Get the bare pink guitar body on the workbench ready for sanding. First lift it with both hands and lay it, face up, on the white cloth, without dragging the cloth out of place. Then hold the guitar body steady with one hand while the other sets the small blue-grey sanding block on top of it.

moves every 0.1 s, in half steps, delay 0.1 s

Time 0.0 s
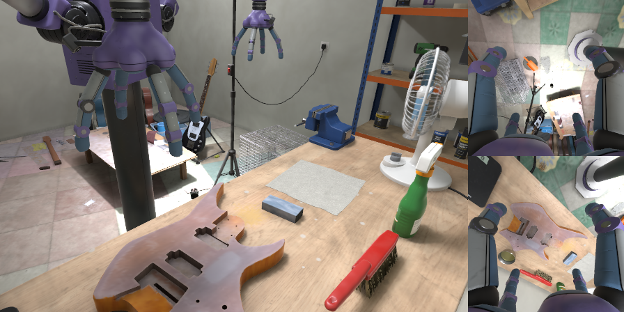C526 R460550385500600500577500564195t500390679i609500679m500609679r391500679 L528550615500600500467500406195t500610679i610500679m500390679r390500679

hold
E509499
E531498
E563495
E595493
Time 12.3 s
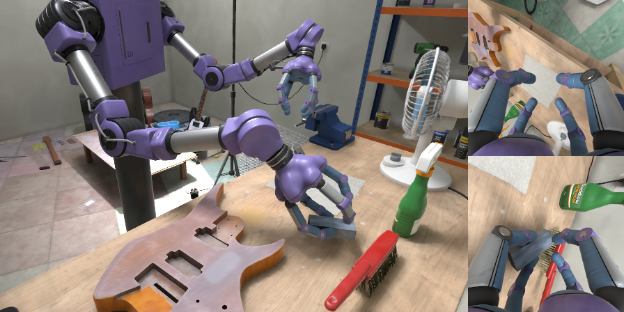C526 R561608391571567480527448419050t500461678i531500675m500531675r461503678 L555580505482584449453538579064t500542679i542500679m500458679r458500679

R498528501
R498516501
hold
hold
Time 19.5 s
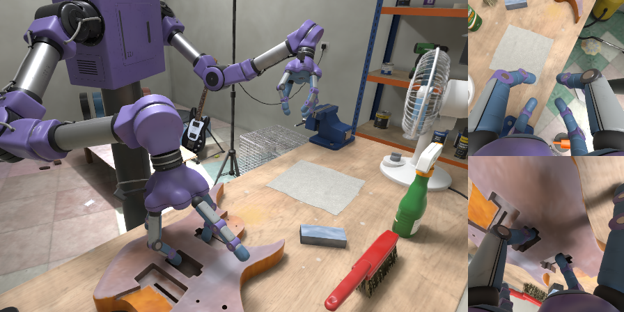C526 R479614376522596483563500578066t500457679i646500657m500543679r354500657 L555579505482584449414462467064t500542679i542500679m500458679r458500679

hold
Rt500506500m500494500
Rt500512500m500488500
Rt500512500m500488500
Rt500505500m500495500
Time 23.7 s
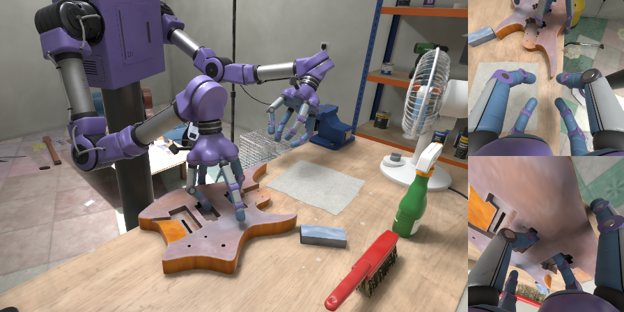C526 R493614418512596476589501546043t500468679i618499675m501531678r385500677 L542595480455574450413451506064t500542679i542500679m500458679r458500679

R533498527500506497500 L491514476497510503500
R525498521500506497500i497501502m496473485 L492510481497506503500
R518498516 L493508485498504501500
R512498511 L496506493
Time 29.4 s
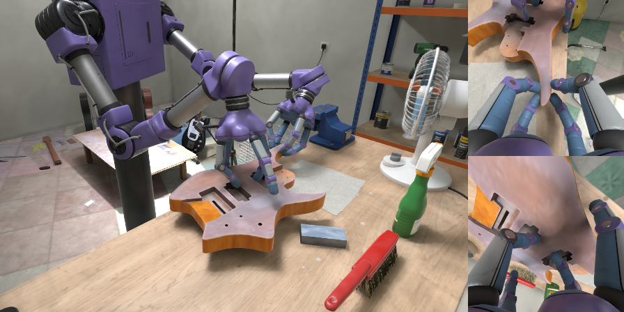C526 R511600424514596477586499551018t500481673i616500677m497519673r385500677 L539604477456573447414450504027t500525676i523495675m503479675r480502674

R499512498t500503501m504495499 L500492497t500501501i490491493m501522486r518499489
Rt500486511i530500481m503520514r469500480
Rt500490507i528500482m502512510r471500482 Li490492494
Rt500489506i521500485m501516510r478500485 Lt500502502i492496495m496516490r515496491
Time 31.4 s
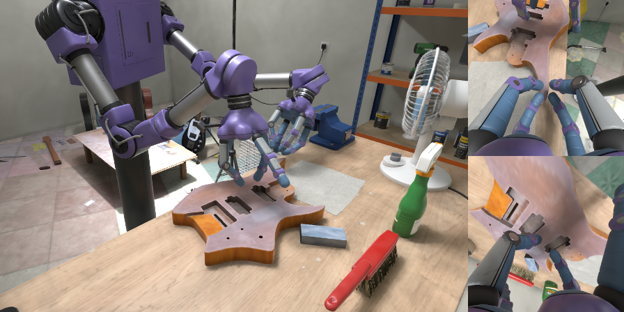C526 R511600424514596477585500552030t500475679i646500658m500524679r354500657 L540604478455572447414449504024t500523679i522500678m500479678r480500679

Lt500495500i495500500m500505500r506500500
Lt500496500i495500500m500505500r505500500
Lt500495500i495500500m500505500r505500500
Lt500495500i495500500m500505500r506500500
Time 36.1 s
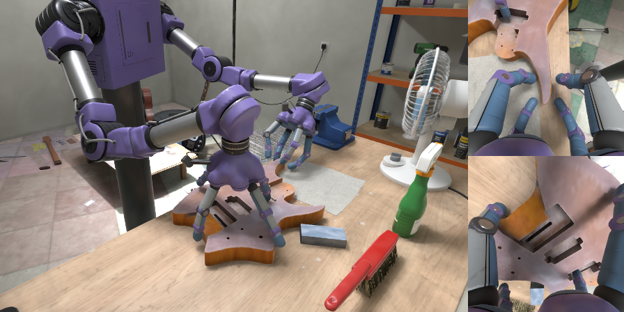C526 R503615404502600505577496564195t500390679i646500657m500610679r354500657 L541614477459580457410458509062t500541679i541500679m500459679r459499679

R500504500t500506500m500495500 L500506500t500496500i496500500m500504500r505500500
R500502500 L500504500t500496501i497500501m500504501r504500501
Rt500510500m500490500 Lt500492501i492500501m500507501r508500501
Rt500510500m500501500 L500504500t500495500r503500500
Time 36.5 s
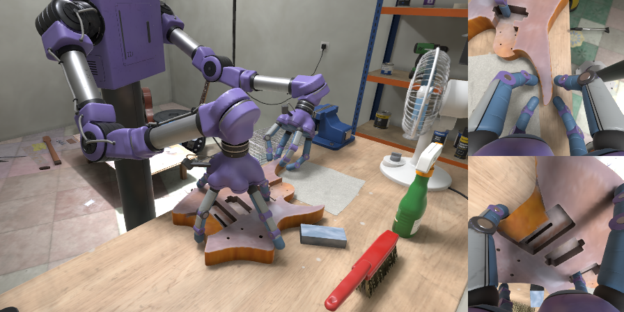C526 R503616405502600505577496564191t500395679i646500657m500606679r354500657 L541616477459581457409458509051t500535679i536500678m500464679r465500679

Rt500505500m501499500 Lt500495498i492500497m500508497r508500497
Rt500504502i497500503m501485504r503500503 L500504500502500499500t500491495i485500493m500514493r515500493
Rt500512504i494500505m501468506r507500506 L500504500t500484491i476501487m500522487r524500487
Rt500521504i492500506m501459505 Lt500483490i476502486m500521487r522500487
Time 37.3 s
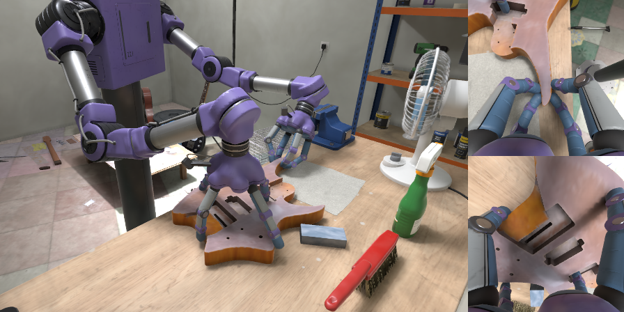C526 R503616405502600504577496564183t500399680i637500665m500602680r358501661 L541617477460581458409459508026t500526676i521494673m503480673r480503674

Ri492500505 Li488513494m494515491r515495491
hold
Li489515494m493515491r515494491
hold
Li489517494r516493491
hold
Lt500484491i490519494m492515491r516492490
L500496500
Li490520494m491515491r516491490
L500496500
Lt500483490r517490489
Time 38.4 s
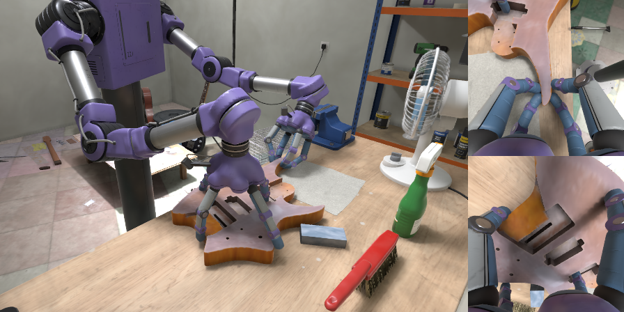C526 R502616405501600505577496564183t500399680i636500665m500602679r358501660 L541617477460581458409459508026t500526676i521494674m503480673r480502674

hold
Lm490515490r517489489
R500502500501498502500
R500502497507498505500
R500502497509498508500t500524503i492500505 Lm489516490r517488489
R500502497509498508500i492500505
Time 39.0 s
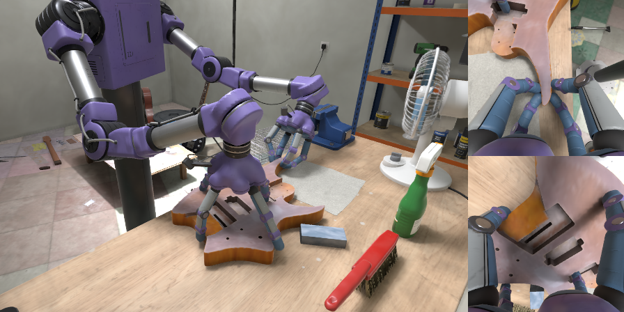C526 R503616404499600508577496564183t500398680i631500668m499602679r357502660 L541617477460581458409459508026t500526676i521494674m503480673r480502674

R502502499508498506500i492500505r508498506
Ri493500504r508498506 Lm488516490r517487489
Ri493500504r508498506
R499502498i493500504 Lm487516489r518486488
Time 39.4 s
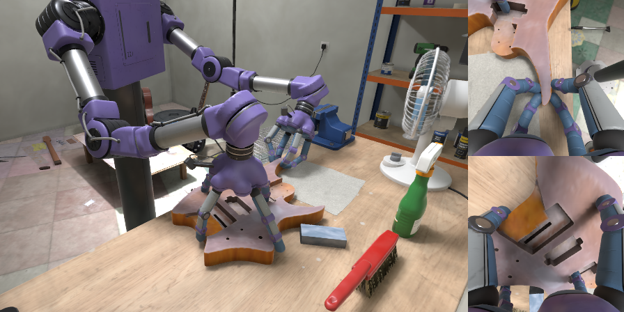C526 R503616404497599510576496564183t500398679i625500672m499601679r356502659 L541617477460581458409459508026t500526676i521494674m503480673r480502674

hold
Ri493500504
hold
Ri492500504m503464504 L501496502m486517489r518485488
R499500498501500502500 L501494502497500500500
R500496500500500500500 L501492502
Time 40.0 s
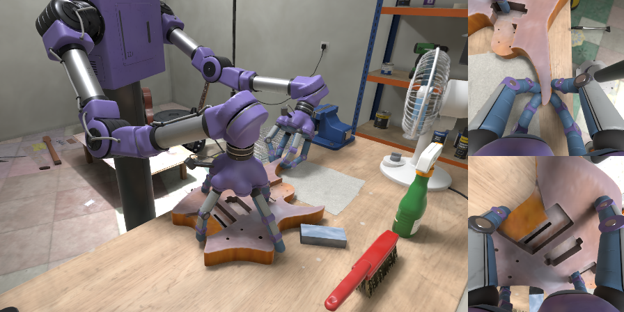C526 R503616404496599510576496565183t500398679i624500673m498601679r356502659 L541617477460581458409459508026t500526676i521494674m503480673r480502674

R500492500497500497500 L501492504497500497500i491520494m485517488r519484487
R501488502496500495500 L504492505493502495500
R502482506493500495500 L504494507492502494500
R506480508491500495500 L509494508492502494500
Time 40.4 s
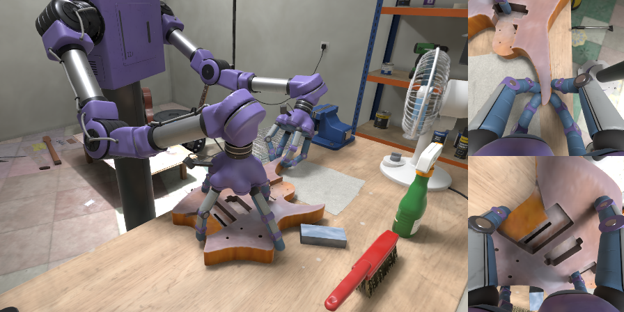C526 R503615405499600509577495564183t500398680i623500673m499601680r356502659 L541616477462581455408462509026t500525676i521494674m503480674r480502674

R508478509491500495500 L510494510493502495500
R510480510 L512492511495502497500
R509476508 L510490510
R507478505 L508492506
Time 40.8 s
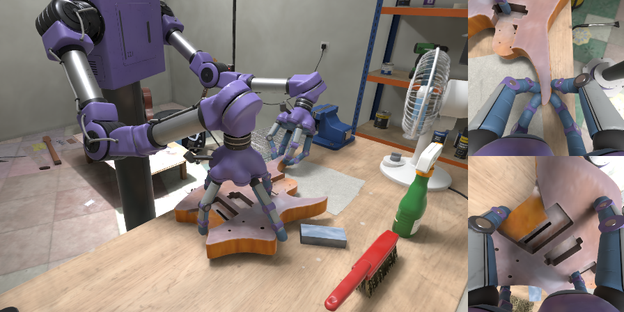C526 R504612407502600505577495564183t500398679i622500674m499601680r357503659 L544614479464580452407466511026t500525676i521494674m503480674r480502674

L504494505
hold
hold
hold
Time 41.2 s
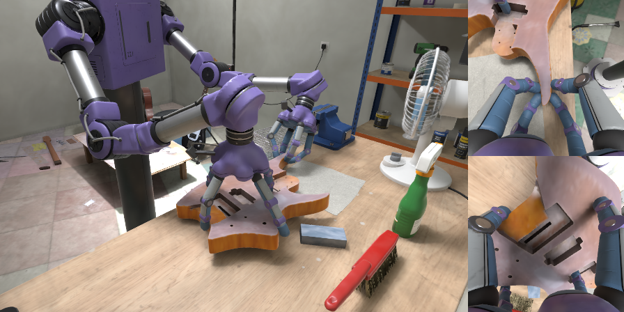C526 R505610407502600505577496564183t500398679i622500674m499601680r357503659 L544614479464580452407465512026t500525676i521494674m503480674r480502674

R506490498 L507494502
R514484499 L514488501500500500500
R524480498499498498500 L521484503500498500500
R530480499500496500500 L521482506
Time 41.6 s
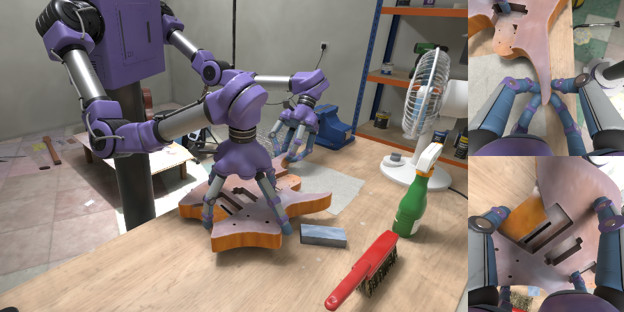C526 R507609407502600504577496564183t500398679i622500674m499601680r357503659 L546612479464580452407465511026t500525676i521494674m503480674r480502674

R537478503500492500500 L520482517500494500500
R544480513500488500500 L517486530500490500500
R549484524497484500500 L509490545499484498500
R554488533497480500500 L502494558499480498500
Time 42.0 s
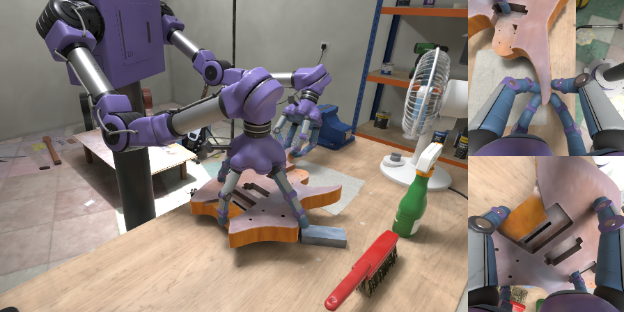C526 R517606410502600505572495570183t500398680i622500674m499601680r357503659 L550609485469580449406466504026t500525676i521494674m503480674r480502674

R558492538499476498500 L492498566498478501500i490520494m485518487r518483487
R561494543500474500500 L489498569498476501500
R563494544498472501500 L488500567498476501500
R561492546497472500500 L488498564500476503500
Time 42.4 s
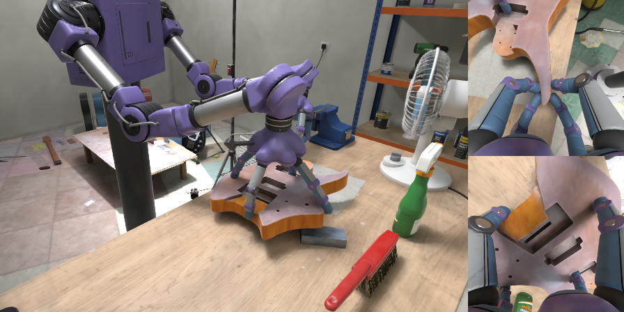C526 R530606419500600505558496582183t500398680i621500674m499601680r357503659 L549609498479580444407466487025t500525676i521494674m503480673r480502674

R560492544499474498500 L489498559501476502500
R557492541499476498500i494500503m504465503 L489498553500478500500
R554492541499478498500 L488500549498480501500
R552492540499478498500 L490500545498480501500
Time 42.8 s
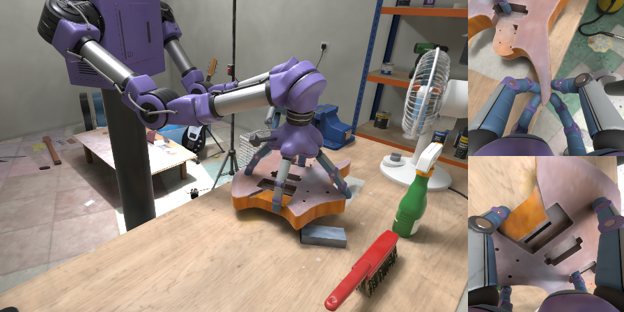C526 R541606427500600505544495590183t500398680i621500674m499601680r357503659 L547609508488580441410466472026t500525676i521494674m503480673r480502674

R548492536499480498500 L491500539500482500500
R542492532499482498500 L492498535500484500500
R541494531499482498500 L494500531500486500500
R537496529499484498500 L495502528500486500500
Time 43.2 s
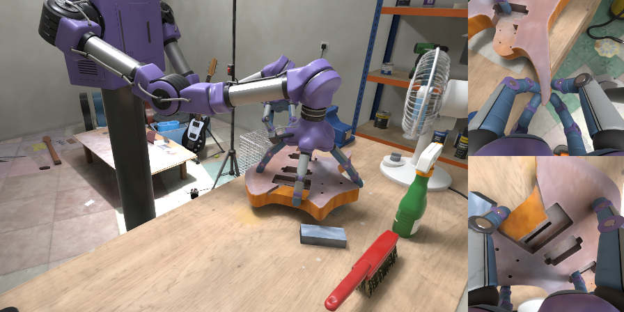C526 R550606434499600505532495595183t500398680i621500674m499601680r357503659 L545609516496580440415466460026t500525676i521494674m503480673r480502674

R533502524499486498500 L494508524498488501500
R527510520499488498500 L494516518498492501500
R519516513499492498500 L497524513500494500500
R512520508499494498500 L499526508500496500500
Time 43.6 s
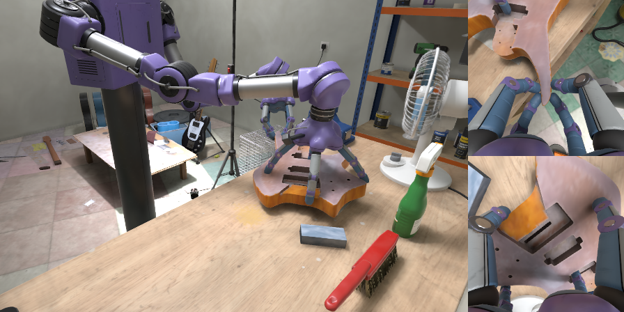C526 R557609439499600505523495597183t500398680i621500675m500601680r357503659 L545612520501580440419465453026t500525676i521494674m503480673r480502674

R505520503 L498520504501500504500
R503518500 L500512503502500509500
R502514499 L500504500502500512500
R502514499 L501502502502500512500
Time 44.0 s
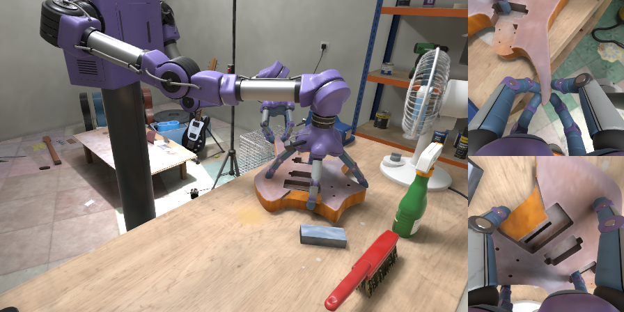C526 R557613440497600505522496597183t500398679i622500674m499601680r357503660 L544616521498580441421462451026t500525676i521494674m503480673r480501674

R503514497 L501500502502502509500
R503512497t499525503r508497506 L500500500
R506510498 L500498500500500503500
L500498500
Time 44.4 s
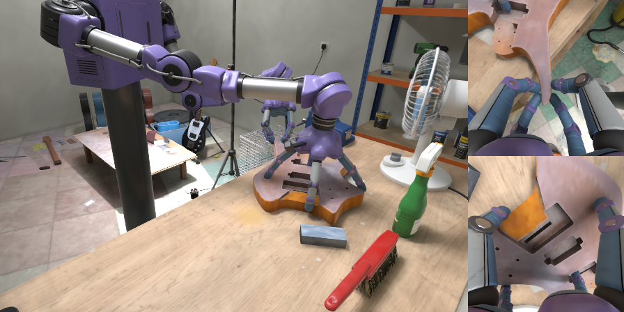C526 R557614440495600505523496597183t500398679i622500674m499601680r358503660 L544616521495581441422460452026t500525676i521494674m503480673r480501674

hold
hold
R504508499t500521503m504471503
R502506499500498490500t500518503m504475503 L500500500
R502506499t499516503m504479503
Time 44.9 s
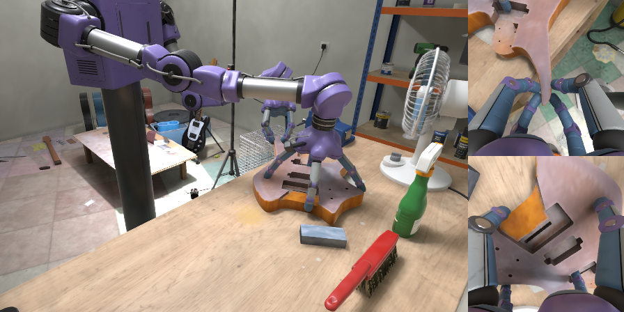C526 R557614440495600505523496597183t500398679i622500674m499601680r358502660 L544616521495581441423459451026t500525676i521494674m503480673r480501674

R504512499t499512503i495500502m503485503r505498504 L500502500
Rt500504501i498500501m501495501r502499501
Rt500499500i500500501m500501500r499500499
Rt500497500i500500501m500503500
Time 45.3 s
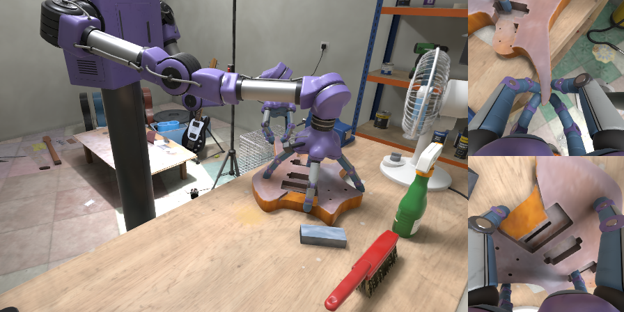C526 R556615440495600506523496597185t500397679i622500673m499602680r359502661 L544617521494581441423459452026t500525676i522494674m503480674r480501674

R504512499498498491500t500495500i500499500m500505501
Rt500495500i510499493m500506500r498499499
Ri515499490r497499498
Ri515499490r497499498
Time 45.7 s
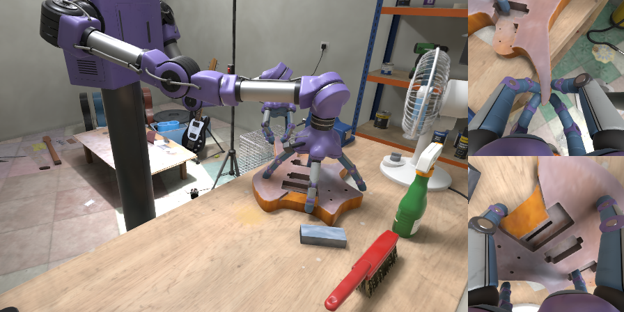C526 R557615440497600505522496597195t500390679i631501669m499609679r357502659 L544617521494581441423459451026t500525676i522494674m503480674r480501674

Ri512499491m501500500r498499499
Ri508500493
Ri504500497
R500494500500500497500
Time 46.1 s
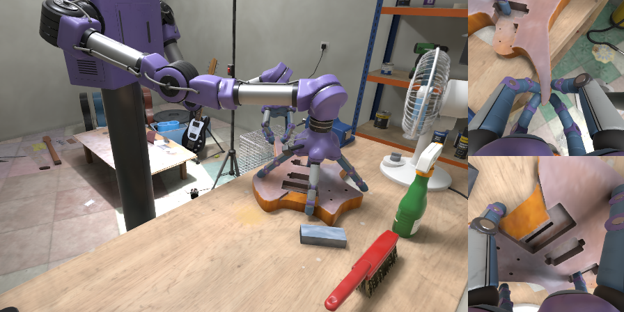C526 R557616440499600505522496597195t500390679i646500658m500610679r354500657 L544617521494581441423459451026t500525676i522494674m503480674r480501674

R498486501499502496500
R498476501498502491500
R498466501497500487500
R494458502496500483500i502500498
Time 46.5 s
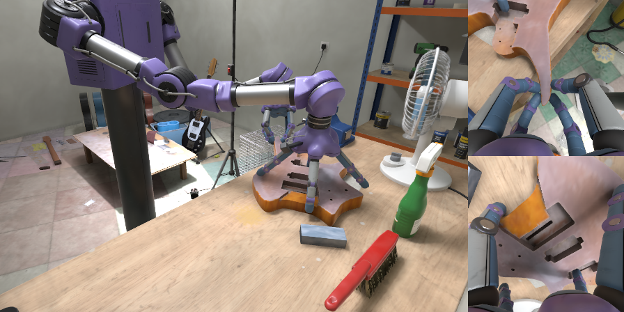C526 R557613440503600504523496597195t500390679i644500659m500610679r354500658 L544617521494581441423459451026t500525676i522494674m503480674r480501674

R490452503495502478500
R485452504495502478500
R483454504495500478500i503500497
R484464506496500483500
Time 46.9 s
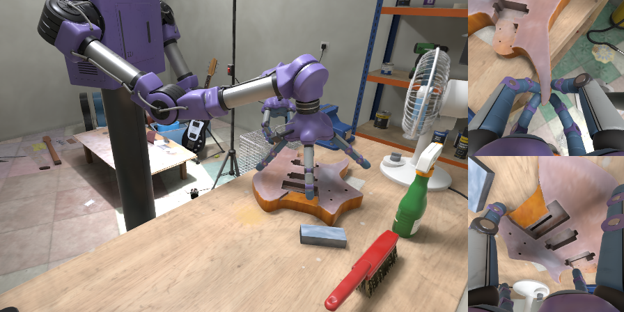C526 R555602441520598499523496597195t500390679i644500660m500610679r354500658 L544617521494581441423459451026t500525676i522494674m503480674r480501674

R488474505498500488500
R494486502
R497494500
R500498500500500500500
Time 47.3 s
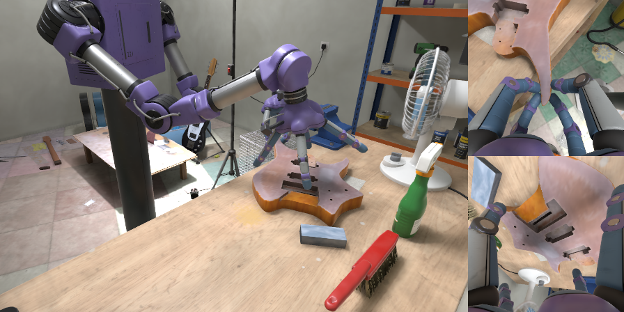C526 R553597442528596498523496597195t500390679i644500660m500610679r354500658 L544617521494581441423459451026t500525676i522494674m503480674r480501674

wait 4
L499500498
hold
hold
L502500499
Ri500501500r503500503
Ri489500508r514500511
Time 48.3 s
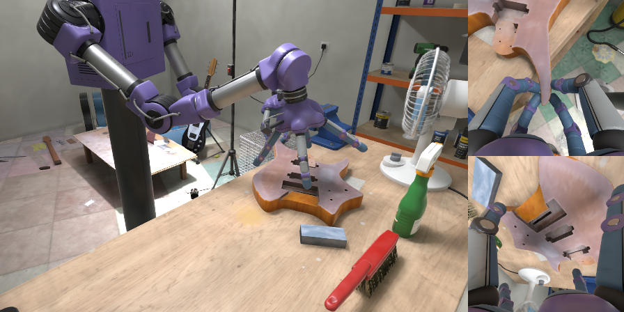C526 R553596442528596498523496597195t500390679i644500660m500610679r354500658 L544617521494581441423459451026t500525676i522494674m503480674r480501674

Ri481500513r525500516
Ri477500514r527500516
Ri485500508r523500511
Ri494500502
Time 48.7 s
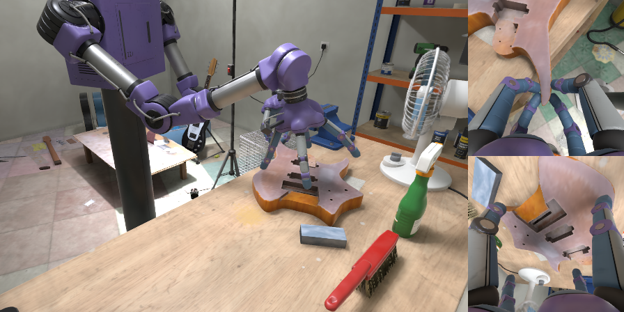C526 R553596442528596498523496597195t500390679i621500676m500610679r377500673 L544617521494581441423459451026t500525676i521494674m503480674r480501674

Ri501500498
Rt500501500i505500496 Lt501483490i489520493m484519487r517484488
Rt500504500i497500497m500496500r504500500
R499498493503510497500t500512500i489500497m500488500r512499500
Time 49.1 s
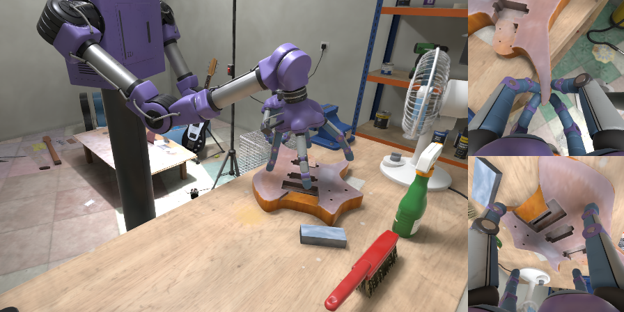C526 R553596442528596498523496597195t500390679i609500682m500610679r390501679 L544617521494581441423459451026t500525676i521494674m503480674r480501674

R497494481508524494500
R497492471511538488500t500509499i495500497m500490499r511500499 L499500498
R496490464514546486500t500506499i491500498m500490499r511500499
R494492458517552486500t500505500i489500500m500489500r511500500
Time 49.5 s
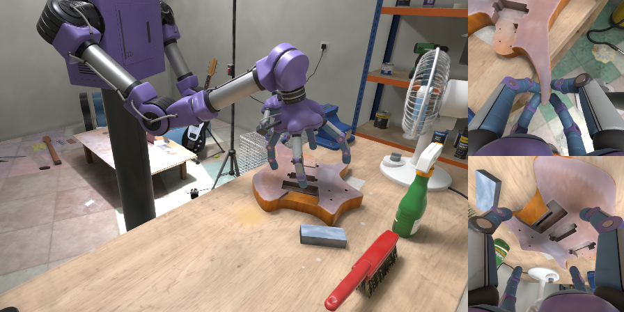C526 R553595438532595497538490592174t500403679i597500679m500597679r403500679 L544617521494581441423459451026t500525676i521494674m503480674r480501674

R494490455520556483500t500506500i488500500m500488500r512500500
R496494454524556482500t500507500i487500500m500488500r513500500
R496496454524556482500t500508500i488500500m500489500r512500500
R495496453526556481500t500508500i488500500m500488500r512500500
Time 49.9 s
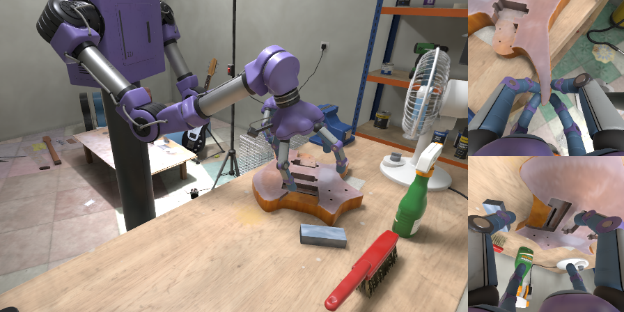C526 R552593429542591496568471567151t500411679i583500679m500582679r419500679 L544617521494581441423459451026t500525676i521494674m503480674r480501674

R496496454527556480500t500509500i488500500m500488500r512500500
R495500453529554481500t500509500i488500500m500488500r512500500
R496500454530552480500t500510500i488500500m500488500r512500500
R495504453532552482500t500509500i488500500m500488500r512500500
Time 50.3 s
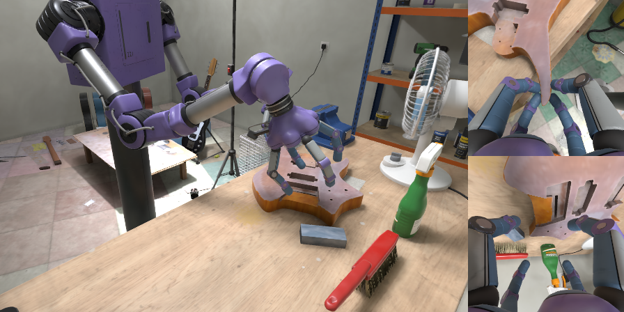C526 R552593419552585495583451526126t500422679i568500679m500568679r433500679 L544617521494581441423459451026t500525676i521494674m503480674r480501674

R495506453533552480500t500511500i490500500m500495500r505500500
R496508454535550479500t500512500i495500500m500495500r505500500
R496508454535550479500t500512500i497500500m500496500
R495512453537548479500t500501500i497500500
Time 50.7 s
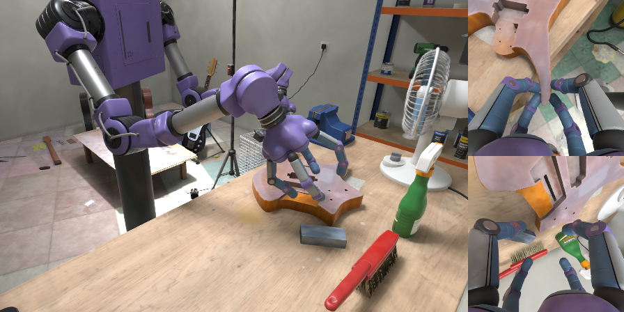C526 R551594407562578493574438475099t500438679i556500679m500557679r444500679 L544617521494581441423459451026t500525676i521494674m503480674r480501674

R494516455537546479500t500506498i487500497m500486497r513500497 Lt501483490
R494516458536542481500t500502500i498500500m500498500r502500500 Lt501483490
R496516464533536483500t500510499i491500498m500490498r510500498 Lt501483490
R497514468527528485500t500499501i505500501m500505501r495500501 Lt501483490
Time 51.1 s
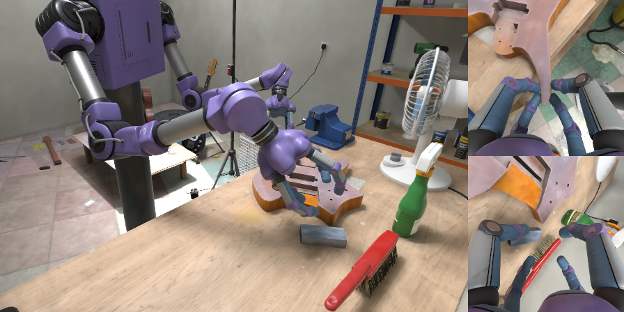C526 R550596399569571491554441440085t500443678i548500677m500548678r452500677 L544617521494581441423459451026t500525676i521494674m503480674r480501674

R496512477519522489500t500500501i506500501m500506501r494500501 Lt501483490
R498506488511512494500m500507501 Lt501483490
R499502496503504497500t500501500i503500501 Lt501483490
Lt501483490
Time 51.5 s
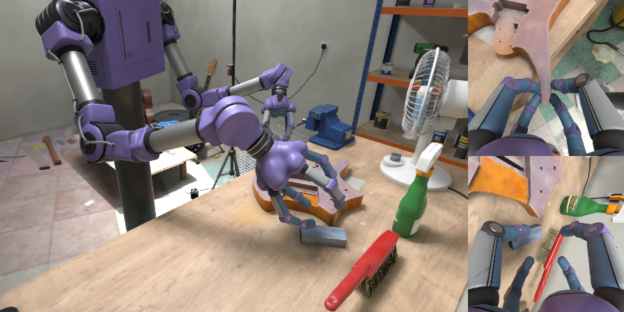C526 R550598394573567490538448424088t500445679i553500679m500553679r447500679 L544617521494581441423459451026t500525676i521494674m503480674r480501674

Lt501483490
R500502500 Lt501483490
R507514499500502500500 Lt501483490
R517528499500504500500 Lt501483490
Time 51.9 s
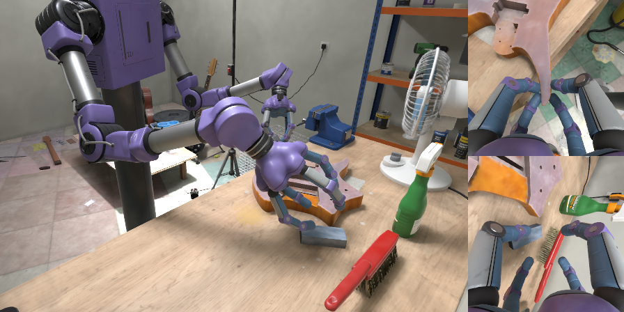C526 R550599394574567490538447424089t500446679i554500679m500554679r446500679 L544617521494581441423459451026t500525676i521494674m503480674r480501674

R523540496500506500500 Lt501483490
R523544496 Lt501483490
R520540496500504500500 Lt501483490
R516534497 Lt501483490
